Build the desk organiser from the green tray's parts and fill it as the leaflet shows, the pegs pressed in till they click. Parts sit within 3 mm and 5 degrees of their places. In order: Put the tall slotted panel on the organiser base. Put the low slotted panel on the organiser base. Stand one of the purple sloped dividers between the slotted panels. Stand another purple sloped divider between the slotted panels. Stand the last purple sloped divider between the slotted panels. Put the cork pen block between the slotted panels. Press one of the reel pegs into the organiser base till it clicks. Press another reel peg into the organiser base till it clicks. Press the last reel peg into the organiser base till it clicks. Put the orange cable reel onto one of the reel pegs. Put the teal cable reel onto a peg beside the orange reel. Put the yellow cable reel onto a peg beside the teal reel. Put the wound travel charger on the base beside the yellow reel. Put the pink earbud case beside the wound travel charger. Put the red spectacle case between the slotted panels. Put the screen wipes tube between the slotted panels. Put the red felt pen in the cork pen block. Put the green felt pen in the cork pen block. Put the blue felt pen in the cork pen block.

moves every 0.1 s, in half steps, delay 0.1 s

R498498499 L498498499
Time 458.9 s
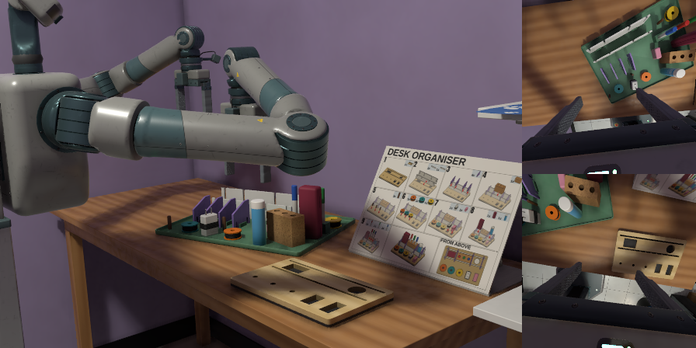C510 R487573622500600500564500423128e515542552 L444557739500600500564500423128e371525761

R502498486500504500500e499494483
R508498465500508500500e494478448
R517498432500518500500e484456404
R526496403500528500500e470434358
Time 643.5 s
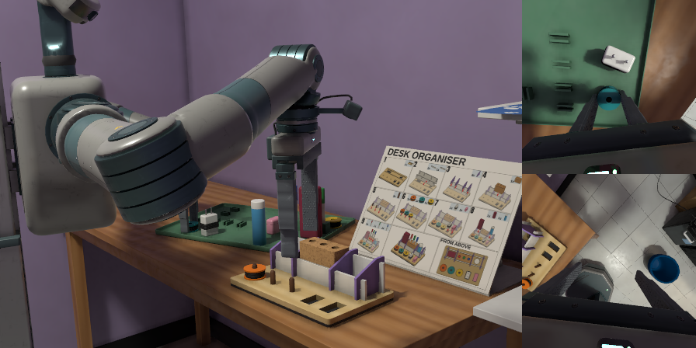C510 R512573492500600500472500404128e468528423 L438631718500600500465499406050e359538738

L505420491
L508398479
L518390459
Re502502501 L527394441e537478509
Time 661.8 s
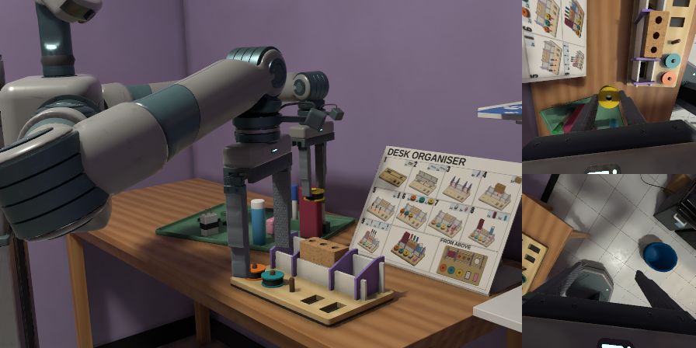C510 R497573473500600500457500410128e443528412 L527590643500600501438501422049e467527705

L461522354498476501500
L461522354498476501500
L460524356498476501500
L460528356500478500500
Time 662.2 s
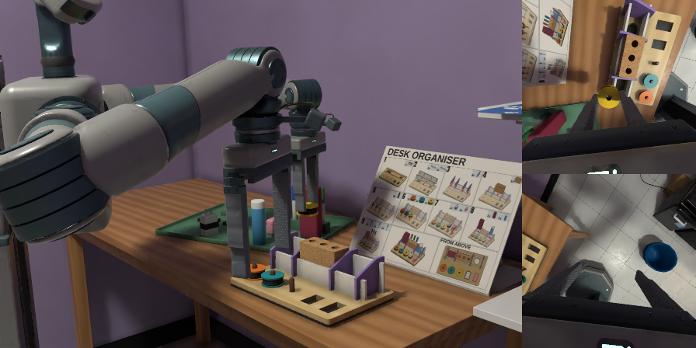C510 R497573473500600500457500410128e443529412 L521594620500600500448500414049e475528694

L461532358500480500500
L462536362500482500500
L464540371498482499500
L466542384498486499500e540524410
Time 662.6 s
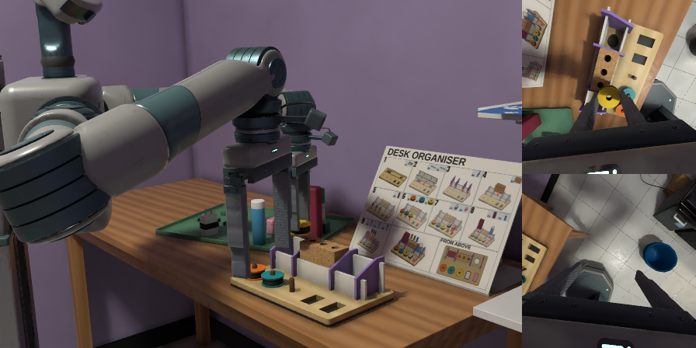C510 R497573473500600500457500410128e443529412 L515599599500600501458501409049e484531680

L474544403498488499500
L478546423498490499500
L483550443
L486554461
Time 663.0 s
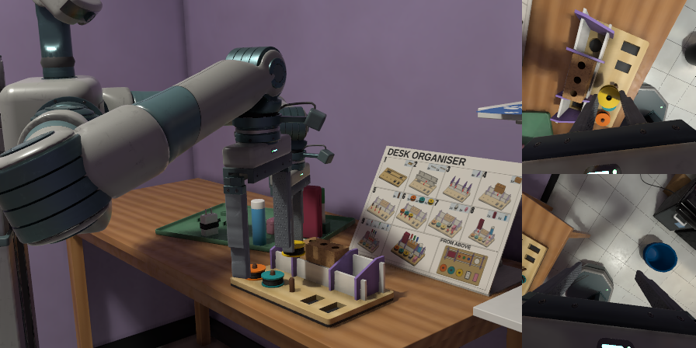C510 R497573473500600500457500410128e443529412 L511606584500600501464501407049e489535667

L491550474
L495538488
L497524495
L498514499
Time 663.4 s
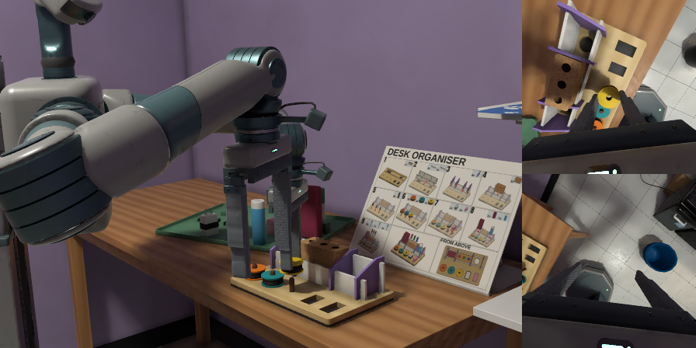C510 R497573473500600500457500410128e443529412 L510613580500600500465500406049e491540663

L498508501
L498506501
hold
hold
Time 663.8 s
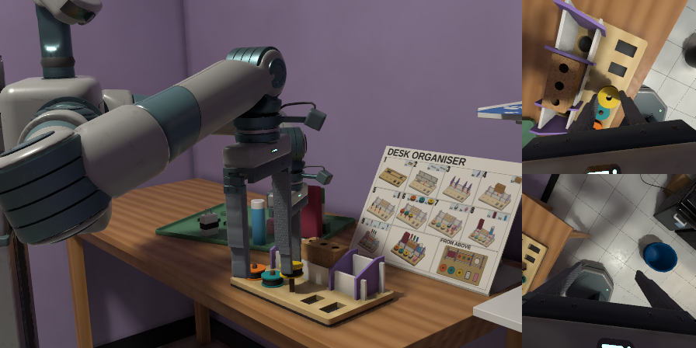C510 R497573473500600500457500410128e443529412 L510615580500600500465500406049e490542662

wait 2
L498498499500498500500
L496500499
L496504499
L496508499
